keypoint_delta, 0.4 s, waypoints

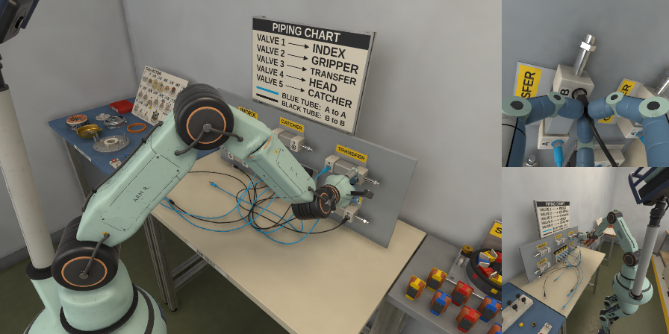R 306 566 771, 63 28 72, -30 95 -10, 6, tips 0 -11 132, 9 6 132, -10 6 132. Base. Camera 799, 0 55 84, 100 0 0

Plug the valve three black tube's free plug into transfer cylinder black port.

R500502502498506499502494501t500504498i494496498m507496498 B501500500
